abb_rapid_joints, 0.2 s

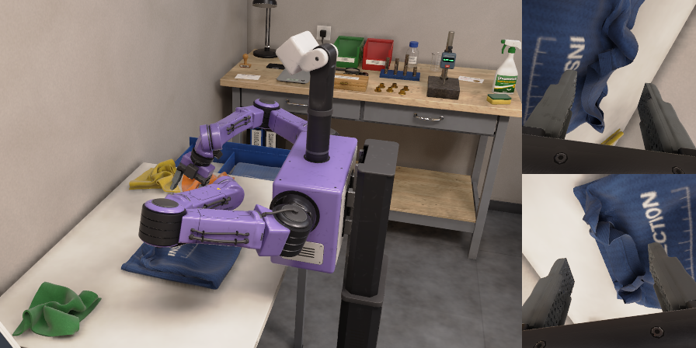R joints 93 42 96 124 -73 -106 31, 464 -79 307, 40 8 -91, -91 14 -39, 72. L joints 107 36 71 140 -102 -101 60, 424 61 270, 71 -5 -70, 70 15 70, 60. Torso joints 687. Base. Camera -153 1323 1159, 23 -86 -46, -96 -27 2
T_ROB_R: MoveAbsJ [93.1,42.5,96.1,123.7,-72.8,-105.7,31.5], vmax, fine, tool0;
T_ROB_R: g_MoveTo 72.0;
T_ROB_L: MoveAbsJ [107.1,35.7,70.7,140.3,-102.1,-100.9,60.0], vmax, fine, tool0;
T_ROB_L: g_MoveTo 59.9;
Set_torso [686.5];
Set_base [0.0,0.0,0.0];

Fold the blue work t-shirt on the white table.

T_ROB_R: MoveAbsJ [90.9,43.7,97.1,125.0,-77.0,-103.0,25.9], vmax, fine, tool0;
T_ROB_R: g_MoveTo 69.0;
T_ROB_L: MoveAbsJ [105.5,36.6,69.1,141.6,-109.3,-99.0,56.9], vmax, fine, tool0;
Set_base [0.2,0.0,0.0];
